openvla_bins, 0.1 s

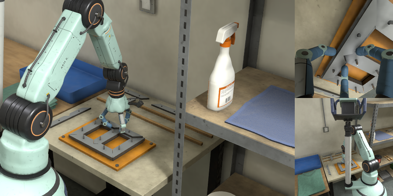R -113 117 1951, 3 87 50, -64 39 -66, 49, tips 0 -27 136, 29 20 135, -30 19 135. Base. Camera 1059, 1 -88 -47

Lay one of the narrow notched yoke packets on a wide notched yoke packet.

128 128 128 128 128 128 81 128 128 128 128 128 128 128 128 128 128 128 128
